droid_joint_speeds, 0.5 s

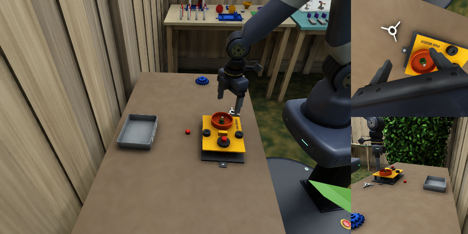R joints 17 28 111 0 41 -36, 384 -103 104, 0 -1 -100, -32 95 0, 92. Torso joints 449. Base. Camera 671 557 617, -10 -76 -64, -99 14 -2

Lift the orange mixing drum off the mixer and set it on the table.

[-0.25, 0.21, -0.11, -0.01, -0.09, 0.18, 0.17, 0.000, 0.000, 0.000, 0.000]
